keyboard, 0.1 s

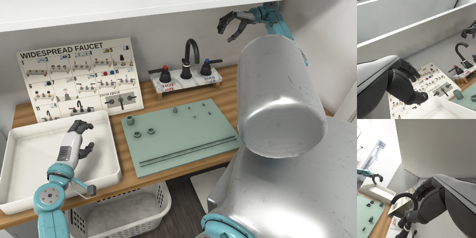R 204 433 962, -59 70 -41, -73 -67 -10, 38, tips 15 20 124, 21 73 125, 4 73 125. L -264 561 508, 16 51 84, 8 84 -53, 40, tips 15 -19 124, 21 -75 125, 4 -74 125. Base. Camera 709, 1 69 73, 100 -2 0

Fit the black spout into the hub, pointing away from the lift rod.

R> d10 f1
